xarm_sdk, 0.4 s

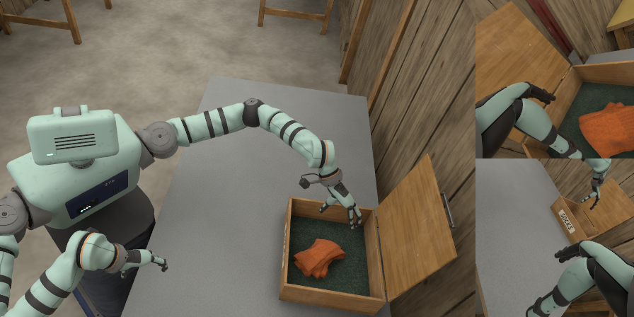R 415 -25 141, 0 0 -100, 42 91 0, 81, tips 13 -11 103, 18 89 104, 3 89 105. L 650 472 170, 12 -10 -99, -97 -21 -10, 81, tips 13 11 103, 18 -86 105, 3 -89 105. Base. Camera 864 -165 1049, -47 48 -74, 67 74 5
right.set_servo_cartesian([415.3, -24.9, 141.0, 180.0, 0.0, 155.0])
right.set_gripper_position(850)
right.move_thumb(12.8, -10.6, 103.1)
right.move_index(17.6, 88.6, 104.4)
right.move_middle(3.5, 89.3, 105.3)
left.set_servo_cartesian([650.4, 472.0, 169.7, -174.5, -7.0, -78.5])
left.set_gripper_position(850)
left.move_thumb(13.2, 11.0, 103.1)
left.move_index(17.7, -85.7, 105.3)
left.move_middle(3.4, -89.5, 105.0)
base.move(0.0, 0.0, 0.0)

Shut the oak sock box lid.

right.set_servo_cartesian([415.0, -24.4, 141.1, 180.0, 0.1, 155.0])
right.move_thumb(13.3, -10.4, 102.9)
right.move_index(17.6, 89.6, 104.4)
right.move_middle(3.6, 90.0, 105.1)
left.set_servo_cartesian([646.7, 567.0, 210.6, -165.8, -24.9, -62.8])
left.move_thumb(13.2, 11.0, 103.2)
left.move_index(17.9, -89.1, 103.9)
left.move_middle(3.5, -90.2, 104.7)
base.move(0.0, 0.1, 0.0)
